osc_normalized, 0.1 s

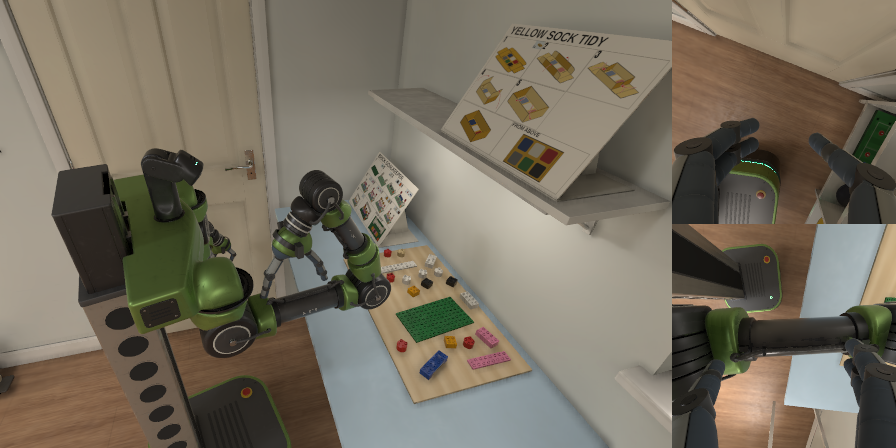R 248 -232 1123, 0 0 -100, 100 0 0, 126, tips 0 -75 146, 12 74 147, -12 74 147. L 220 580 614, -5 13 -99, 100 3 -5, 54, tips 0 36 145, 12 -35 146, -12 -35 146. Base. Camera 2 -839 1699, 43 73 -54, 87 -49 2

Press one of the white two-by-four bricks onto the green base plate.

[0.000, 0.000, 0.000, 0.000, 0.000, 0.000, -1.00, 0.000, 0.000, 0.000, 0.000, 0.000, 0.000, 0.000, 0.000, 0.000, -0.018, -0.017, 0.009, -0.044, -0.032, 0.083, 0.14, 0.000, 0.000, 0.000, 0.000, 0.000, 0.000, 0.000, 0.000, 0.000, 0.000, 0.000, 0.000]
